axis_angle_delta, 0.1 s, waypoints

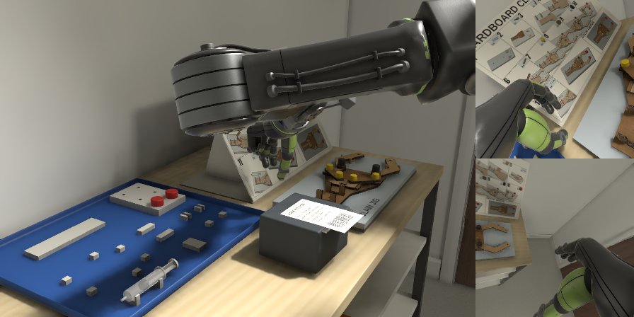R 380 -138 362, 0 0 -100, 100 0 0, 96, tips 15 -12 123, 21 106 124, 4 106 125, -13 107 122, -28 104 102. L 448 318 89, 19 -4 -98, -98 -10 -18, 34, tips 15 -23 124, 23 -72 125, 6 -72 125, -10 -41 65, -22 -39 59. Base. Camera -465 675 450, 90 -28 -33, -29 -96 0

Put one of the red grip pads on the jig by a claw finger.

right position: 0.0 -0.1 0.0; rotation: 0.16 -0.99 -0.02 0.1
left position: -0.7 7.2 0.0; rotation: 0.05 0.40 0.92 9.1; gripper: 3.6; thumb: 0.0 0.2 0.0; index: 0.0 -0.1 0.0; middle: 0.0 -0.1 0.0; ring: 0.0 0.0 0.1; little: -0.1 0.1 0.1
base: 0.0 0.0 0.0
